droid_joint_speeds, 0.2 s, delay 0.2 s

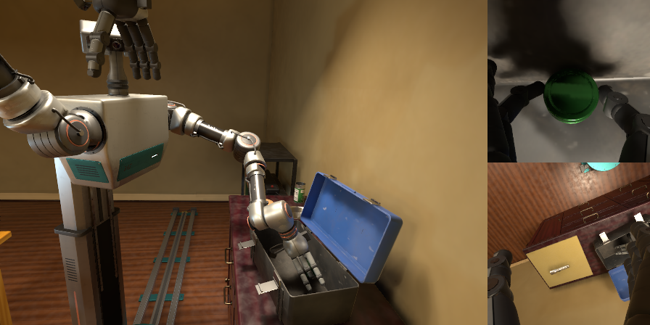R joints 11 140 15 99 -35 103 108, 330 -354 657, 0 0 -100, 0 100 0, 126, tips 0 -75 145, 23 74 147, 0 74 147, -23 74 147. L joints 76 5 -119 72 49 -61 17, 713 39 42, 49 14 -86, -27 96 0, 58, tips 0 41 145, 23 -83 143, 0 -34 146, -23 -89 140. Torso joints 796. Base. Camera 669 -831 641, -21 94 -27, 97 23 4

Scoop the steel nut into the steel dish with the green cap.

[0.00, 0.00, 0.00, 0.00, 0.00, 0.00, 0.00, 0.00, 0.000, 0.000, 0.000, 0.000, 0.000, 0.000, 0.000, 0.000, 0.000, 0.000, 0.000, 0.000, -0.02, -0.01, 0.00, -0.02, -0.01, 0.01, 0.00, 0.66, 0.000, 0.000, 0.000, 0.000, 0.000, 0.000, 0.000, 0.000, 0.000, 0.000, 0.000, 0.000, 0.000, 0.000, 0.000, 0.00]
